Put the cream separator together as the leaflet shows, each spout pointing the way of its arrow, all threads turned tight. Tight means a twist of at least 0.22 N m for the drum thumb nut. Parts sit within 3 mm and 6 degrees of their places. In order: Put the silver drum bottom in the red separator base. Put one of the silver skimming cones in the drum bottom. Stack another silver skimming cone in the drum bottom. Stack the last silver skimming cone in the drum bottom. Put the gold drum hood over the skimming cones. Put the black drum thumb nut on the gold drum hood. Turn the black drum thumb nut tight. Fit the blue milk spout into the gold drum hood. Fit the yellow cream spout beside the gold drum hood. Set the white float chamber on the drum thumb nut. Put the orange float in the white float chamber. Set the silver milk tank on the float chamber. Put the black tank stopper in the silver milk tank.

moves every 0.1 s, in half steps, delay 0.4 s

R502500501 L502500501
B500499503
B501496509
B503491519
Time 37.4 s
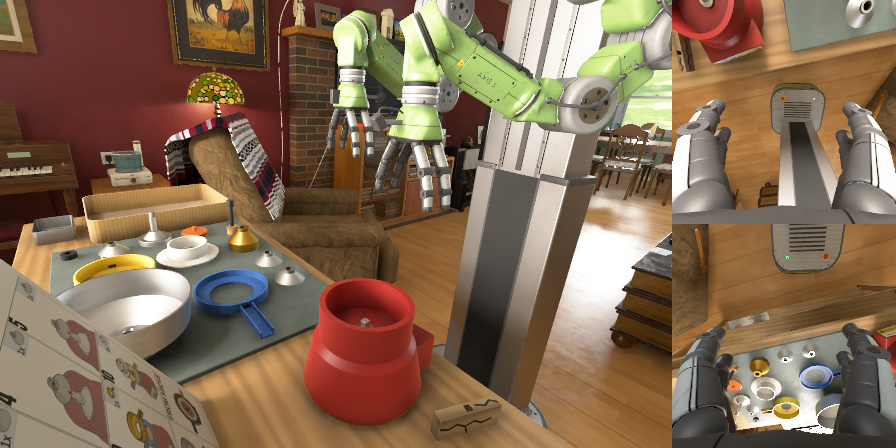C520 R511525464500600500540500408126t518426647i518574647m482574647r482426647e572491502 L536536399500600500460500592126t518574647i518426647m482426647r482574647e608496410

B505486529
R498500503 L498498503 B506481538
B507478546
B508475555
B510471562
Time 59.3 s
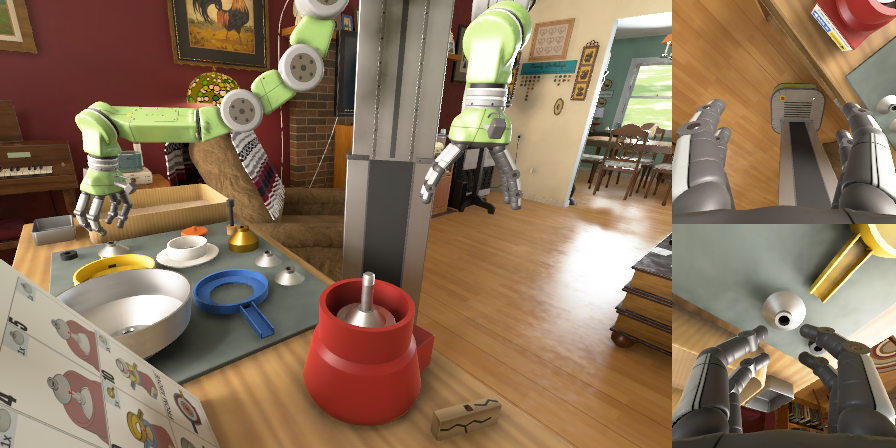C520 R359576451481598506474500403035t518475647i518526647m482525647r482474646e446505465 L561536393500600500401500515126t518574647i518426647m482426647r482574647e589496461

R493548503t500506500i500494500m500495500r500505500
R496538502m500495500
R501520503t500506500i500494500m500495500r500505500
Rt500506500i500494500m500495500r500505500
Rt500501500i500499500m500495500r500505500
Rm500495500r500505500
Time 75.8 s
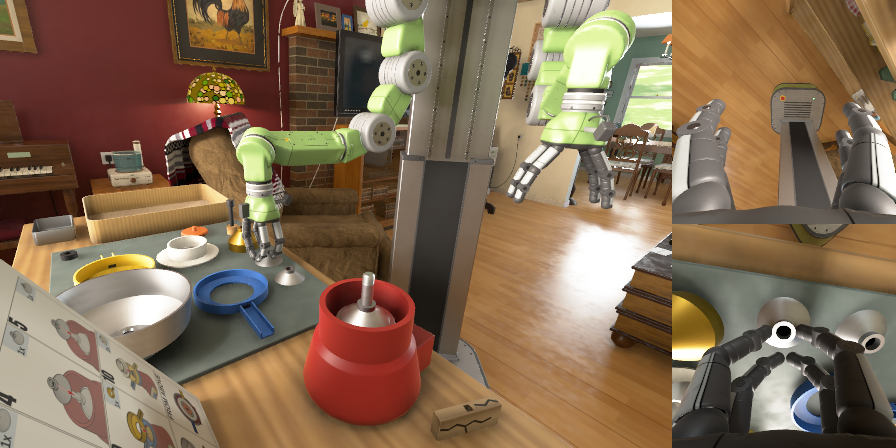C520 R459587439500600500572500430024t519480646i518520647m482509647r482494647e526516476 L605536399500600500401500514126t518574647i518426647m482426647r482574647e633496467

Rt500514495i500481493m500482490r500519490
Rr500519490
R502496501
R503472499
R506446494
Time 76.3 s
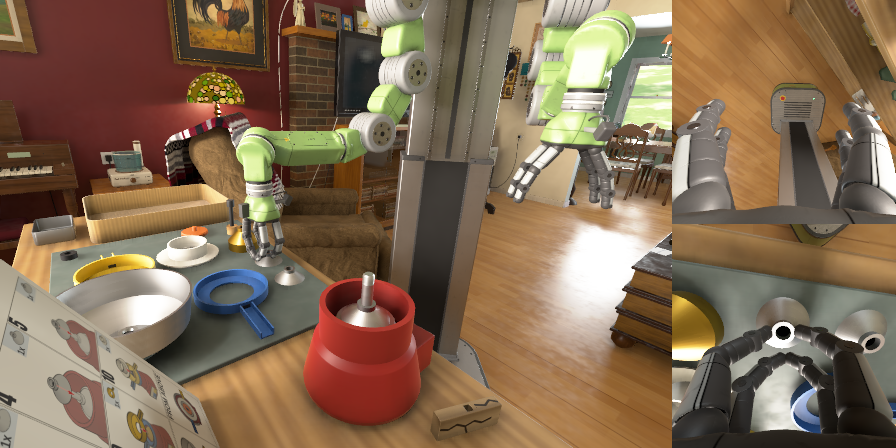C520 R459587439500600500572500430021t518482646i518518646m482506646r482496646e526516476 L605536399500600500401500514126t518574647i518426647m482426647r482574647e633496467

R518440473502498501500
R531446449500494500500
R542448425500488500500
R550446409501484498500e492480476 Le500502500
R556446403501482498500
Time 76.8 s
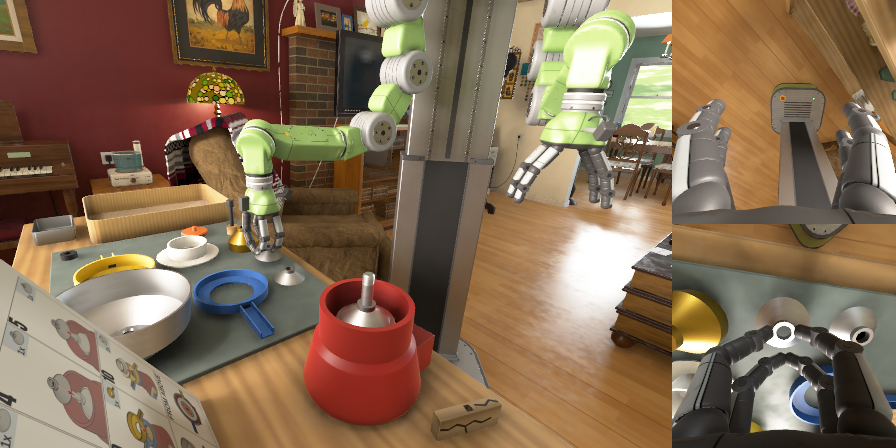C520 R460580438500600500572500430020t518482646i518518646m482506646r482496646e527515476 L605536399500600500401500514126t518574647i518426647m482426647r482574647e633496467

R559446400498480499500
R559446400498478499500
R557446401498478499500
R557446401498478499500
R557446401499478497500
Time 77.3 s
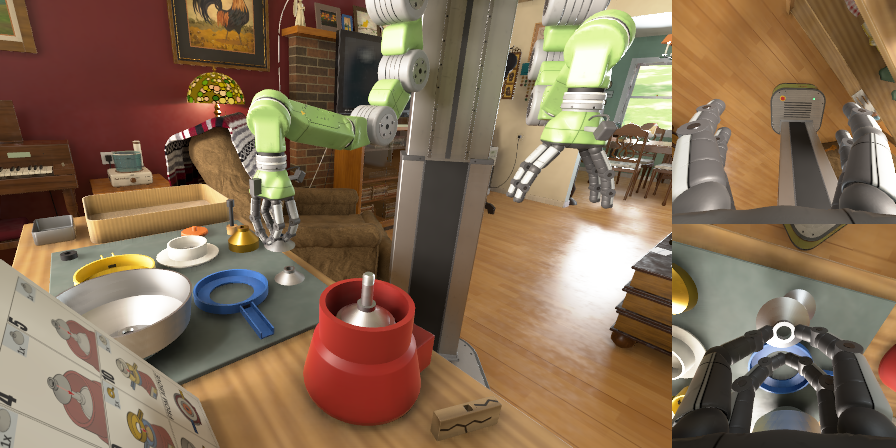C520 R474565413499600501581501442020t518482646i518518646m482506646r482496646e525510470 L605536399500600500401500514126t518574647i518426647m482426647r482574647e633496467

R556446403499478497500t500512495i499481492
R557444401498476499500
R559444402498478499500
R558446404498478499500
R558454404498480499500i499481492
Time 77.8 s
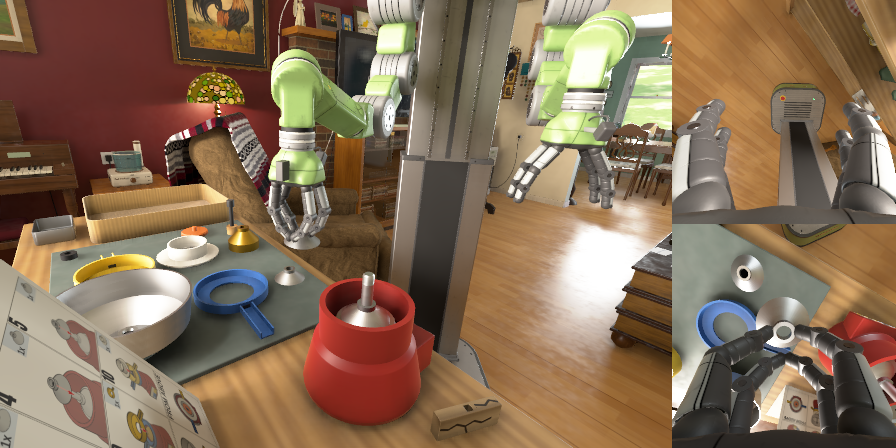C520 R489550385500600501592500460020t518482646i518518646m482506646r482496646e522503453 L605536399500600500401500514126t518574647i518426647m482426647r482574647e633496467

R557466406497482501500i499481492
R555490409497486501500i499481492
R548518419498490499500i499481492
R532538444498494499500i498481492
R515546474i498481492
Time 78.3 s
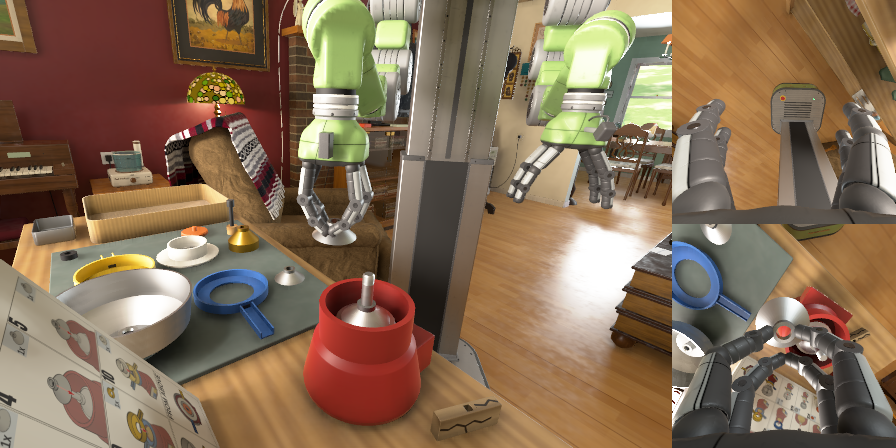C520 R504539361500600501597500477020t518482646i518518646m482506646r482496646e523491431 L605536399500600500401500514126t518574647i518426647m482426647r482574647e633496467

R504540493i498481492
R499526502i498481492
R498512503i498481492
Ri498481492
Ri498481492
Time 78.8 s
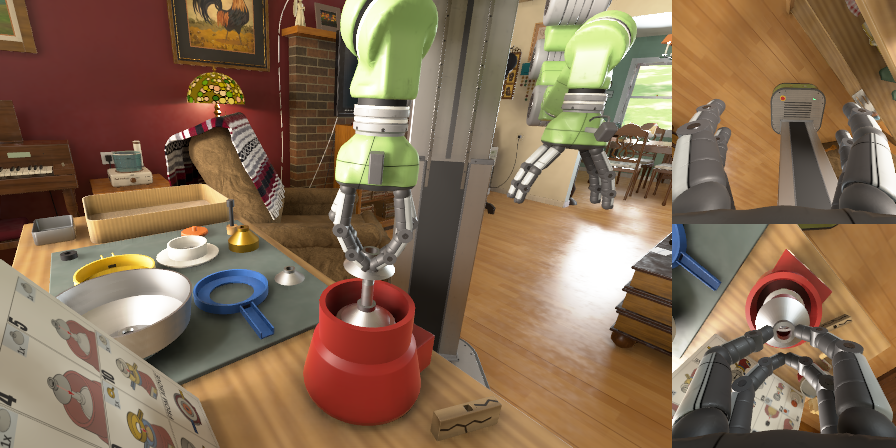C520 R513546345500600502599500484020t518482646i518518646m482506646r482496646e526489421 L605536399500600500401500514126t518574647i518426647m482426647r482574647e633496467

R501500503i498481492
Ri498481492
Ri498481492
R499498504i498481492
Ri498481492
